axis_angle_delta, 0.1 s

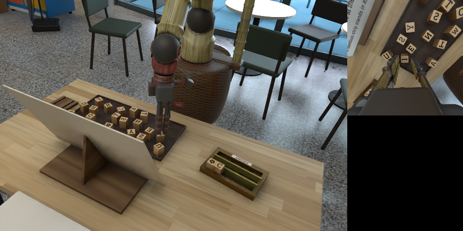R 583 88 79, 0 0 -100, -82 -57 0, 37. Base. Camera 1265 405 668, -75 -30 -59, -42 90 7

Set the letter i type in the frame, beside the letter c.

position: 0.1 0.1 -1.4; rotation: 0.58 -0.08 0.81 0.1
